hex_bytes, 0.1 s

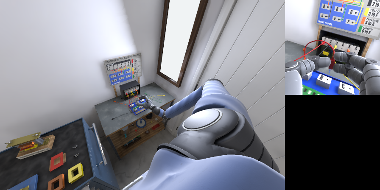R -44 735 769, -71 3 70, 69 -19 70, 5, tips 0 -16 158, 15 12 159, -15 12 160. Base. Head -41 41. Camera 1642, 0 67 75, 100 0 0

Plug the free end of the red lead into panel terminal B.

7CB7F585280B7F8801FFF800800800800800800800800800800800800800800
